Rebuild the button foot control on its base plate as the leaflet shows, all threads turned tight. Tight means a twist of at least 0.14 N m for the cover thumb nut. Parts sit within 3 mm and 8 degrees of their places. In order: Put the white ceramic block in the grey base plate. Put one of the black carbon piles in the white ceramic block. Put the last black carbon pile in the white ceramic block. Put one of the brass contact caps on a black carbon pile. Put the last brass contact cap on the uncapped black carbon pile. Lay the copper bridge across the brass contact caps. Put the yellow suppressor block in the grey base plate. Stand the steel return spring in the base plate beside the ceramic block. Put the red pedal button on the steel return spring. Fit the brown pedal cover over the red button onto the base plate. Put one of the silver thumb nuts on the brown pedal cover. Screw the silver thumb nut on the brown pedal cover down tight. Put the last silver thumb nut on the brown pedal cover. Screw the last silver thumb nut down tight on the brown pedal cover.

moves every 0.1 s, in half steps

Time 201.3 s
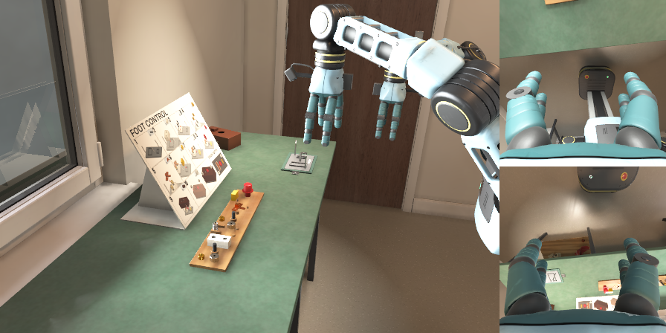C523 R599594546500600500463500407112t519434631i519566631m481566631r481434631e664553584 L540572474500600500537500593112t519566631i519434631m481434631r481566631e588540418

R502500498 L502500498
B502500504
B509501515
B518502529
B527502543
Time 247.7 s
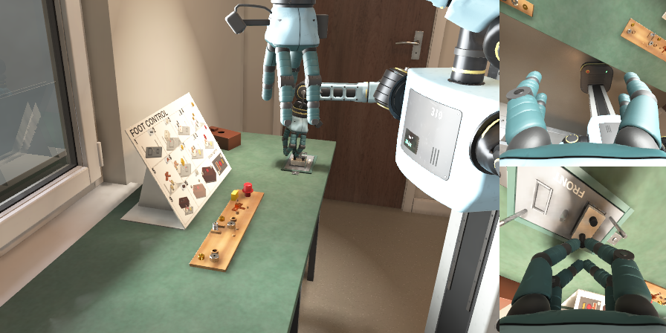C523 R540640614483598495526500403004t519489631i519510631m481506630r481495631e620579589 L514540407500600500484500599112t519566631i519434631m481434631r481566631e582510381

R502518498
R502512498
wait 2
L502500500
hold
Rt500506498i500490496m500492496r500509496
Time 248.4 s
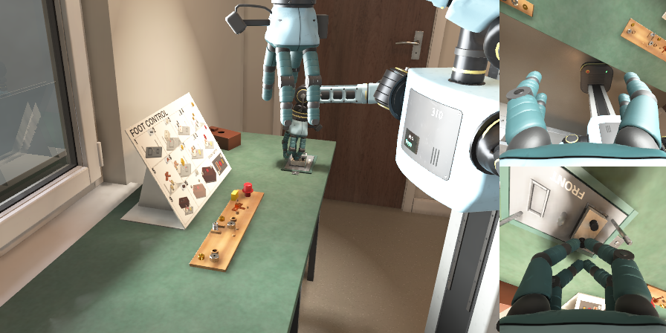C523 R540642614483598495526500403004t519489631i519510631m481506630r481495631e620579589 L514540407500600500484500599112t519566631i519434631m481434631r481566631e582510381

Rt500502499i500496499m500497499r500503499
R502500498t500499500i500501500m500501500r500499500
Rt500497500i500504500m500503500r500497500
Rt500495500i500506500m500505500r500495500
Rt500494500i500507500m500508500r500491500
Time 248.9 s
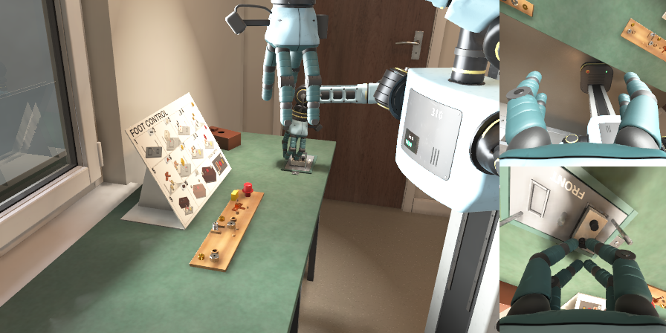C523 R540642613483598495526500403009t519486631i519511631m481509631r481492631e620579589 L514540407500600500484500599112t519566631i519434631m481434631r481566631e582510381

Ri500508500r500491500
Rt500499500
Rt500501500i500506501
R502494498500498500500
R498482494m500501500
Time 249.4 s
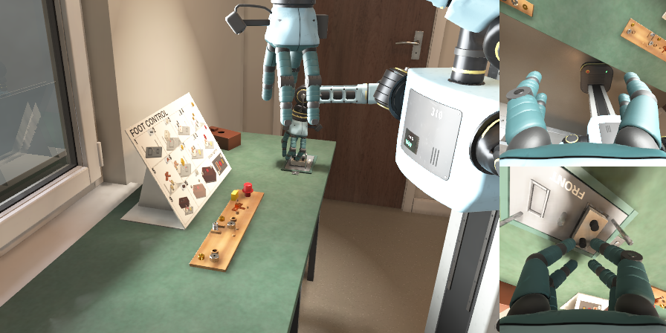C523 R540642613483598495526500403020t519483631i519519631m481516631r481484631e620579589 L514540407500600500484500599112t519566631i519434631m481434631r481566631e582510381

R489468479500494502500i500500501
R473460448500486504500i500498500m500501500e492500502
R457462416498476504500e484502505
R444470397498470506500e473500510
R439480387496468506500e461494514
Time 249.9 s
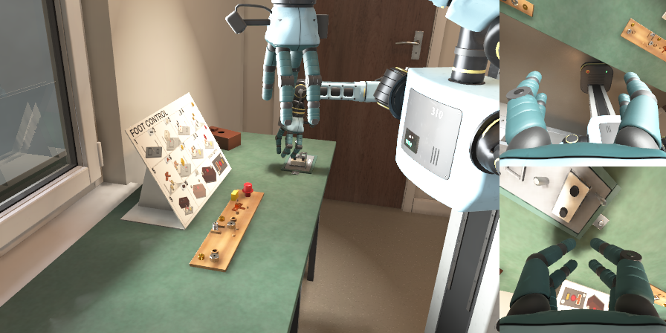C523 R533635601482598493537500407019t519483631i519518631m481517631r481483631e618578590 L514540407500600500484500599112t519566631i519434631m481434631r481566631e582509381

R437488384496466506500i500499500e453490517
R437490384496466506500e443488517
R437490384494466506500e435484518
R439490383494466506500e427480516
R439490383494466506500e421472515
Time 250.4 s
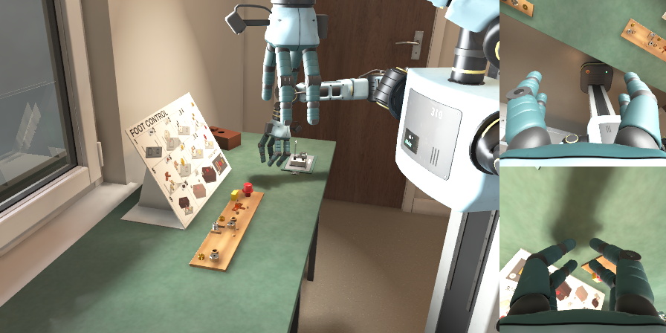C523 R520633579481597487557500418018t519483631i519517631m481517631r481483631e605575594 L514540407500600500484500599112t519566631i519434631m481434631r481566631e582510381

R439490383494466506500
R437490386494466506500
R437492384494466506500
R437494386494466504500
R437498386492466504500
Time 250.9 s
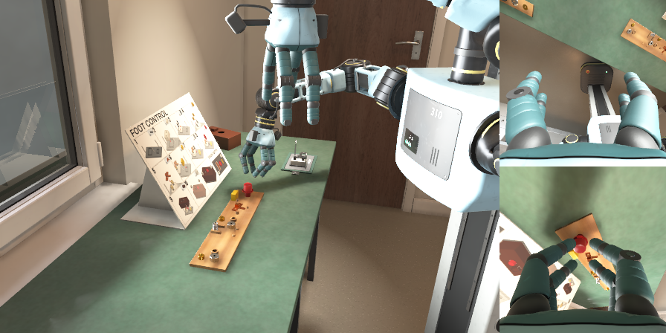C523 R505632551482596478578500437018t519483631i519517631m481517631r481483631e583566595 L514540407500600500484500599112t519566631i519434631m481434631r481566631e582509381

R439504387492468504500
R444514395492470504500
R455526415494476504500e414486463
R466532438496482504500
R482532465
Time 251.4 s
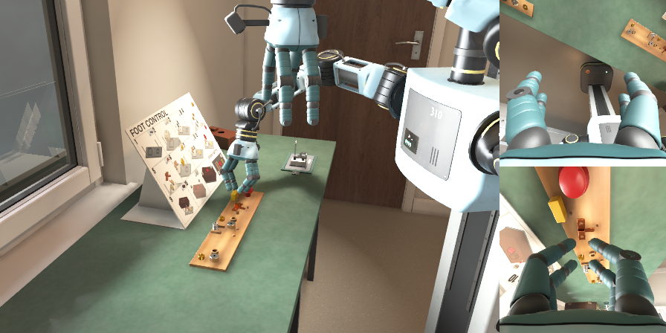C523 R493636530486594470589499455018t519483631i519517631m481517631r481483631e562560587 L514540407500600500484500599112t519566631i519434631m481434631r481566631e582509381

R493524484
R500514496498498502500
hold
hold
R502500500
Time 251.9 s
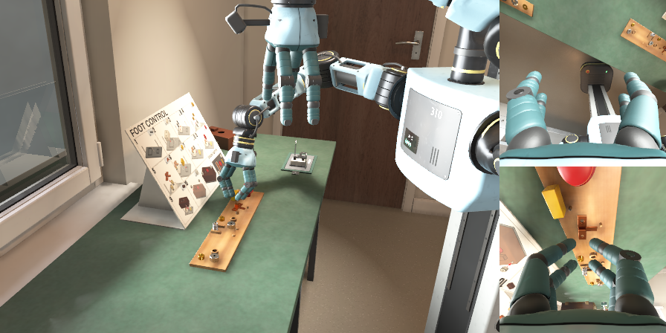C523 R492639528485594469590500457018t519483631i519517631m481517631r481483631e560561586 L514540407500600500484500599112t519566631i519434631m481434631r481566631e582509381

hold
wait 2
R500506498
R500514498
R500522498
R500528498
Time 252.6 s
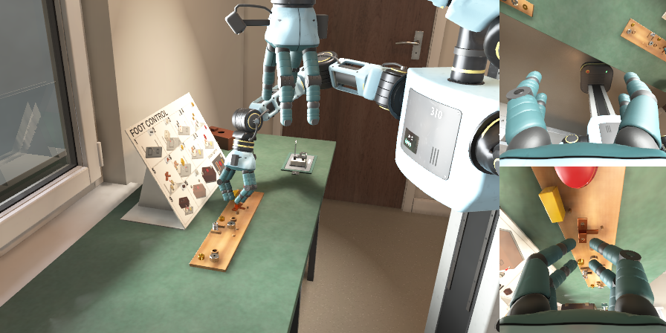C523 R492642528485594469590500457018t519483631i519517631m481517631r481483631e559561585 L514540407500600500484500599112t519566631i519434631m481434631r481566631e582509381

R500524498
R502518498
hold
R502502500
hold
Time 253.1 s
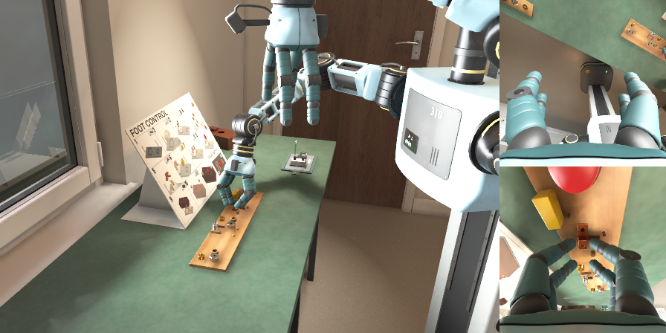C523 R492645528485594469590500457018t519483631i519517631m481517631r481483631e558562584 L514540407500600500484500599112t519566631i519434631m481434631r481566631e582509381

Rt500505500i500494500m500495500r500505500
hold
Rt500505500
Rt500505500i500494500m500495500r500505500
Rt500501500i500499500m500495500r500505500
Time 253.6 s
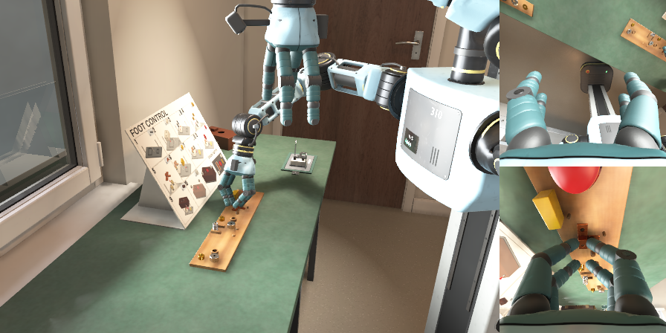C523 R492645528485594469590500457009t519488632i519513632m481511631r481489631e558562584 L514540407500600500484500599112t519566631i519434631m481434631r481566631e582509381

Rt500500499m500495500
Rt500499499m500495500r500505500
Rm500495500r500505500
Rt500503499i500494498m500498499r500502499
hold
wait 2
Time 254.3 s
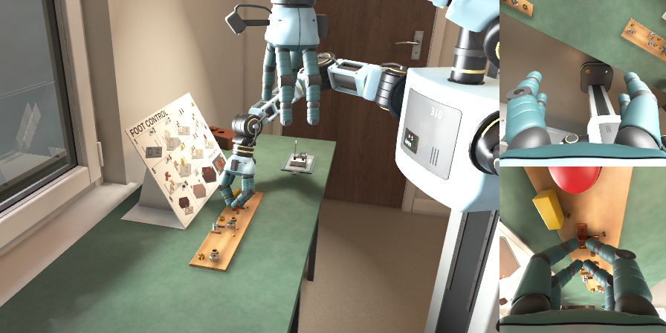C523 R492645528485594469590500457008t519488631i519512631m481507631r481493631e558562584 L514540407500600500484500599112t519566631i519434631m481434631r481566631e582509381

R500500496500496500500
R498500494500490500500
R493500488500480500500
R489500485500472500500
R485500481500466500500
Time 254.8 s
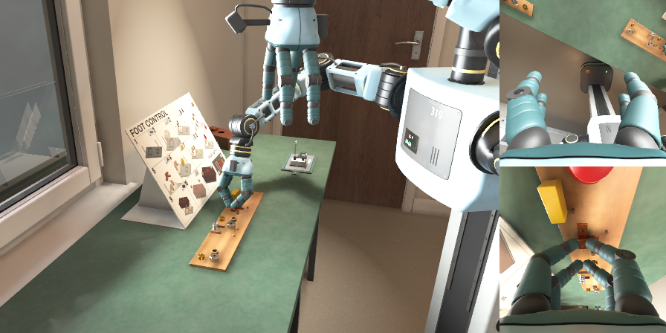C523 R491645527489594468594500466008t519488631i519512631m481507631r481493631e555562583 L514540407500600500484500599112t519566631i519434631m481434631r481566631e582509381

R483498481500464500500
R485498483500468502500
R489500487500474502500
R493498490500482502500
R496500494500488500500
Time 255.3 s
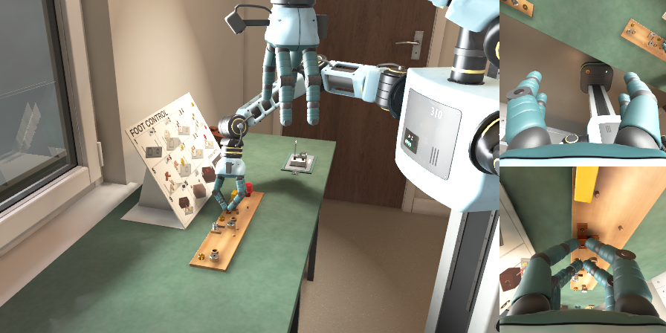C523 R488645524496594466599500487008t519488631i519512631m481507631r481493631e550563578 L514540407500600500484500599112t519566631i519434631m481434631r481566631e582509381

hold
Ri500497499
Rt500501500i500499500m500499500r500501500
Rt500499500i500501500m500501500r500499500
Rt500496500i500503500m500504500r500496500
R502500498t500494500i500505500m500506500r500494500
Rt500493500i500507500m500509500r500491500
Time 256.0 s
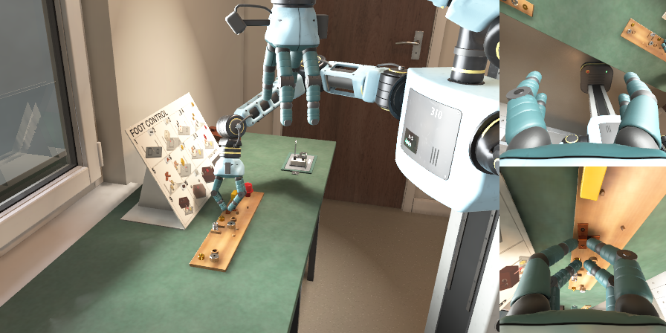C523 R487645523497594466600500491013t519485631i519514631m481510631r481490631e549563578 L514540407500600500484500599112t519566631i519434631m481434631r481566631e582509381

Rt500497500m500508500r500492500
Ri500506500
Ri500505500
hold
hold
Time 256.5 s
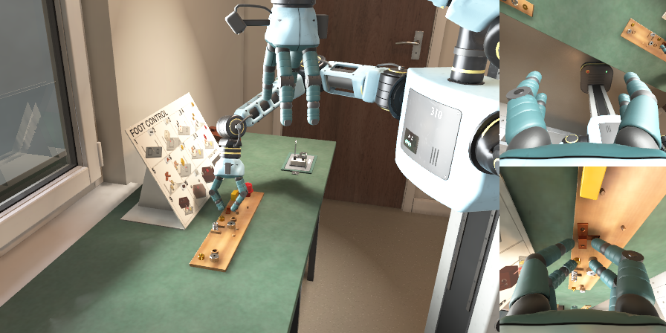C523 R487645523497594466600500491023t519482631i519520631m481518631r481482631e549563578 L514540407500600500484500599112t519566631i519434631m481434631r481566631e582509381

R502492500i500501500
R502484500
R502480500i500498500
R502482498
Ri500497500
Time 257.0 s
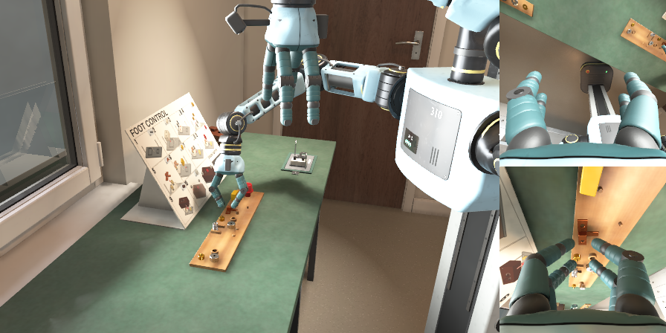C523 R487643523497594466600500491022t519482631i519520631m481518631r481482631e550562578 L514540407500600500484500599112t519566631i519434631m481434631r481566631e582509381

hold
hold
R502498500
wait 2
Rt500493502i500507502m500507502r500493502
Rt500478504i500523504m500523504r500477504
Rt500466503i500538503m500537503r500464503
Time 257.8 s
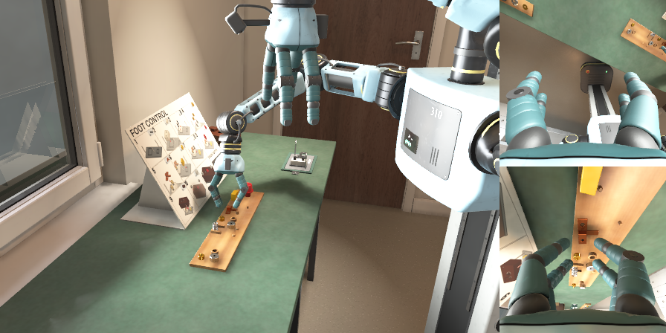C523 R487642523497594466600500491043t519469634i519529634m481529634r481472634e550562578 L514540407500600500484500599112t519566631i519434631m481434631r481566631e582509381

Rt500460499i500542499m500539500r500459499
Rt500471496i500531496m500531496r500468496
Rr500481496
hold
Rm500504499
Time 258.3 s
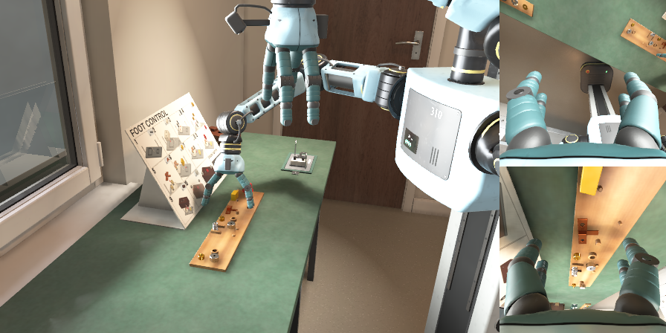C523 R487642523497594466600500491112t519434631i519565631m481564631r481435631e550562578 L514540407500600500484500599112t519566631i519434631m481434631r481566631e582509381

R502496500
R502490498
R502482498500504500500e500488498
R502476494502512500500
R501476490504520500500t500506500i500494500m500494500r500506500
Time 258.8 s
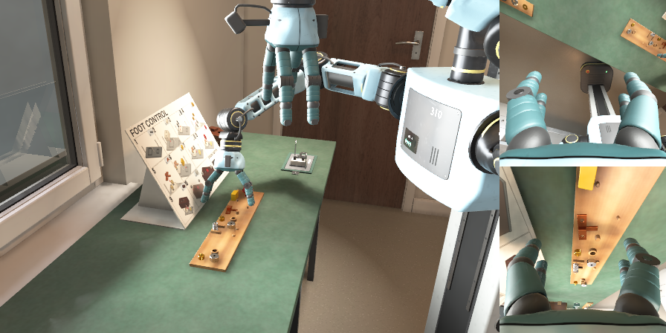C523 R487639523496594467599500487112t519434631i519566631m481566631r481434631e550561579 L514540407500600500484500599112t519566631i519434631m481434631r481566631e582509381

R501480484508532500500t500513500i500488500m500488500r500512500
R499486480510540497500i500488500r500512500
R499490480512548497500t500512500i500488500m500489500r500511500
R499492478512550495500t500512499i500489500m500489500r500511500
R499492478512552495500t500512493i500488496m500489498r500511497
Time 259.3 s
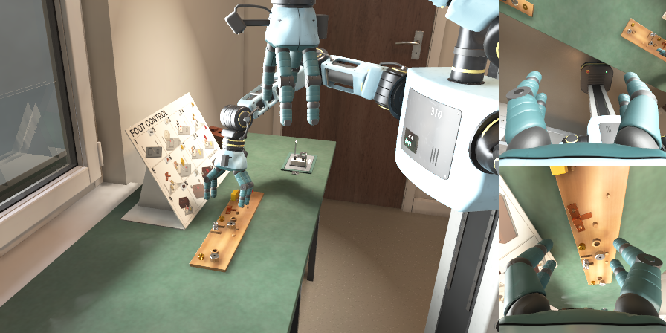C523 R486637519489597477590500456080t519453631i519549631m481550631r481450631e549558577 L514540407500600500484500599112t519566631i519434631m481434631r481566631e582509381

R497494480512554493500t500513488i500489491m500489494r500511493
R495494482510556493500t500516483i500486485m500488487r500513486
R491492483509558491500t500514486i500485484m500484483r500516483e470482464
R487492483509556491500t500510490i500487487m500486485r500514486e468484460
R485492485509556489500t500509494i500490490m500489488r500510489e467482456
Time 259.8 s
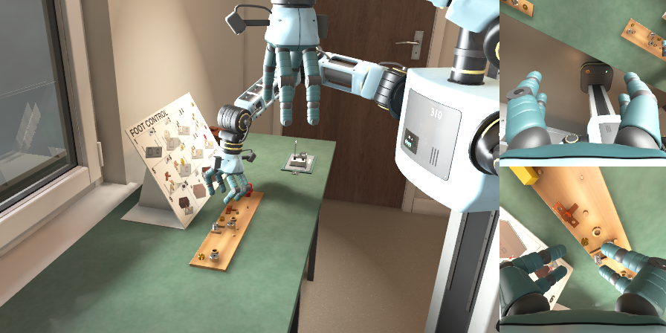C523 R484636515488599490563500423039t519473611i519529614m481530615r481471614e544554571 L514540407500600500484500599112t519566631i519434631m481434631r481566631e582509381

R483492487507554490500t500507497i500491494m500491493r500509494
R481494489505554490500t500502498i500492496m500492496r500508496
R481496489505550490500t500503499i500498498m500498498r500502498
R483500491505546490500i500497499m500497499r500503499
R486504493504540492500i500498499m500498499r500502499
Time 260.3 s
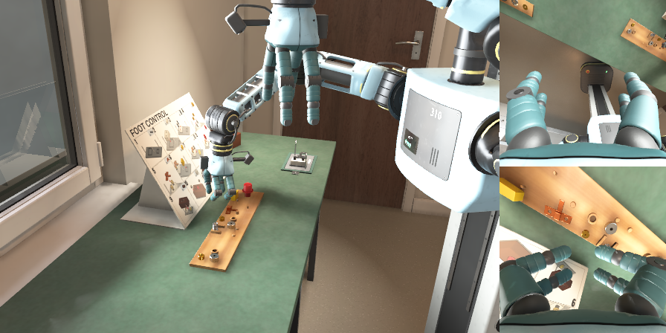C523 R480635513494600498529500404026t519480609i519522609m481523609r481478609e538553562 L514540407500600500484500599112t519566631i519434631m481434631r481566631e582509381

R490510493502532494500
R494518494502524496500t500501500m500498499
R496524496502516498500t500500501i500500501m500499500r500501500
R498528498
R500530500500504500500
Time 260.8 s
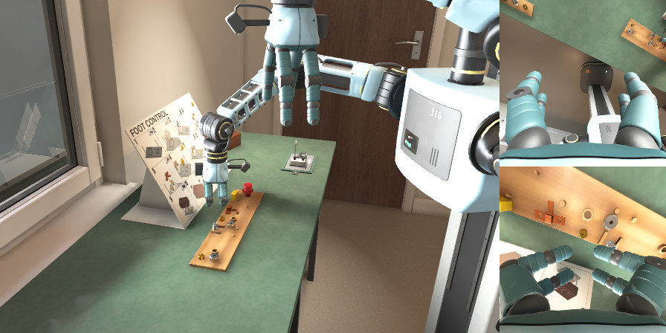C523 R478640512497600500515500401024t519480610i519520609m481520609r481480609e535555558 L514540407500600500484500599112t519566631i519434631m481434631r481566631e582509381

R502530500
R502530502t500500499
R502526500
R502520500
R502514500
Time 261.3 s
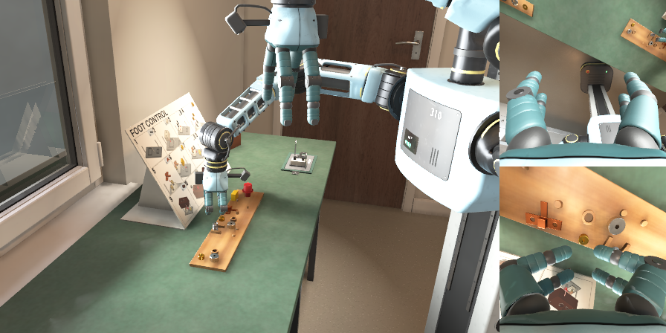C523 R478646512497600500514500401024t519480609i519521610m481520609r481480609e534558557 L514540407500600500484500599112t519566631i519434631m481434631r481566631e582509381

hold
hold
hold
R504506500i500499499
R504514498t500502499i500496498m500497498r500503498
R504526498t500500501i500499499m500499500r500501500
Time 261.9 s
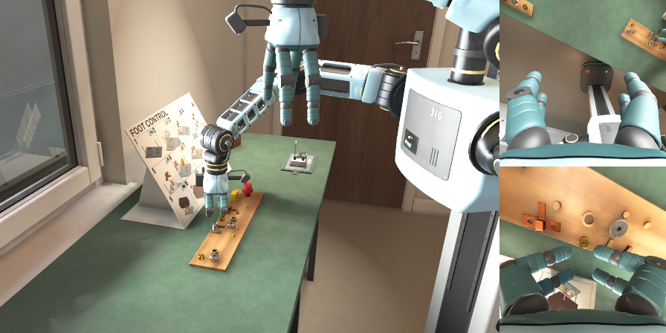C523 R479648512497600500514500401023t519480609i519520609m481520609r481480609e534559556 L514540407500600500484500599112t519566631i519434631m481434631r481566631e582509381

R504532500t500502500i500497499m500497499r500503499
R504528500t500502499i500497499m500497499r500503499
R502520500t500501500i500500501m500500501r500500501
hold
Rt500499501
